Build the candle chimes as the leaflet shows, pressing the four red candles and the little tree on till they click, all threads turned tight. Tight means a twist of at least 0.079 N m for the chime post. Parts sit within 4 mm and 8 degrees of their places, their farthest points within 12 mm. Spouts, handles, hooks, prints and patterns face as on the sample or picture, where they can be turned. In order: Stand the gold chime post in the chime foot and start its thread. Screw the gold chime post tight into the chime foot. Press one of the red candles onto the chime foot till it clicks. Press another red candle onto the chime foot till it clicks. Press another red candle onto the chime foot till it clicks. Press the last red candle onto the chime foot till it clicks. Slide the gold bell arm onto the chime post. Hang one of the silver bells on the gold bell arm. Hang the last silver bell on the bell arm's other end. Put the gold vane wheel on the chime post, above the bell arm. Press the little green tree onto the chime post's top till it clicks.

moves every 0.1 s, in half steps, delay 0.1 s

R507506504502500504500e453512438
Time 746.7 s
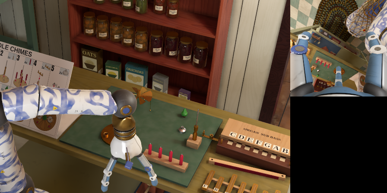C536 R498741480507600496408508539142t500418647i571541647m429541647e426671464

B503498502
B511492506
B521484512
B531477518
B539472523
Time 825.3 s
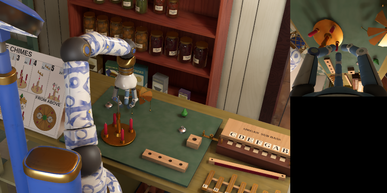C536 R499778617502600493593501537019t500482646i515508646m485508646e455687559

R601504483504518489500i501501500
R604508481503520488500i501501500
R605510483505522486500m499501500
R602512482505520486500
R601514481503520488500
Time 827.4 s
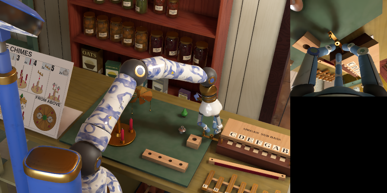C536 R583797603520598494598480503022t500482646i516509646m484510646e500714573

R500508500
R500514500
R500520500
R502524499
R502528499
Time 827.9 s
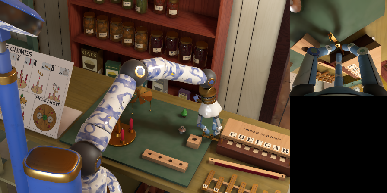C536 R583801603520598494598480503022t500482646i516509646m484510646e500716574

R502528499
R500524500
R500516500502500499500
hold
R500504500
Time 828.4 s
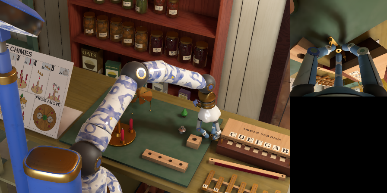C536 R583805603521598495598479503021t500482646i516509646m484510646e500717575

R502504499
hold
Rt500502500i498499500m501499500
Rt500504500i496498500m503498500
hold
Rt500503500i496498500m504498500
Rt500499500i499500500m500499500
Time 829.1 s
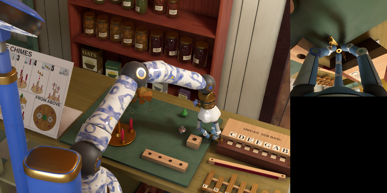C536 R583805603521598495598479503014t500486646i513508647m486508646e500717575

Rt500503498i495497497m504498497
Rt500506497i491495495m508496496
Rm508496496
Rt500507497i491495495m509495496
Rm509495495
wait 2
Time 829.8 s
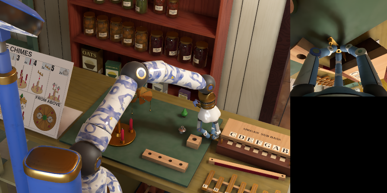C536 R583805603521598495598479503011t500487645i511507646m488507645e500718575

R497496500i491495495
R494488502
R494478502
R493468500
R475452504
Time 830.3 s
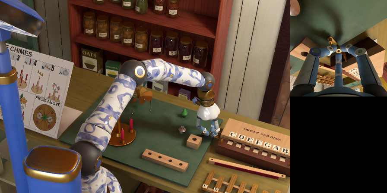C536 R582801604521598495598479503011t500487645i512506646m488507645e499715574

R452440506t500508496i489494494m509494495e449452496
R435434507t500510495i488493493m511493494
R426434506t500511495i486492492m512492493
R422436504498500501500
R418438502
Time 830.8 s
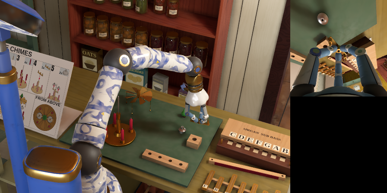C536 R565783606521598495598479503010t500487645i511506645m488506645e483701571

R416442502m513493493
R413446501
R412450500
R410452498
R409454497
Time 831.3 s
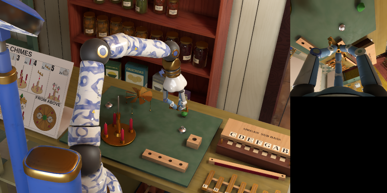C536 R541769606521598495598479503010t500487646i511506645m488506645e465688562

R409454497e444468453
R408456495
R406458496
R406462496498502501500
R405464495
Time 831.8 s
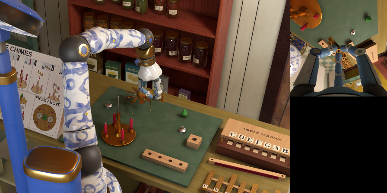C536 R517757606521598495598479503010t500487646i511506645m488506645e452680548

R404466496
R404468496
R405478495
R414490496498500501500e482490463
R438506495e484496479
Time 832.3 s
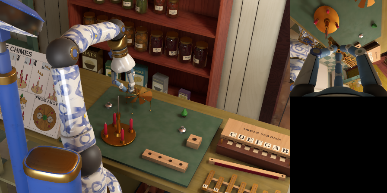C536 R491750605521598495598479502010t500487646i511506645m488506645e446675535

R463516498
R486514498
hold
hold
R502502499
R500502500500500503500
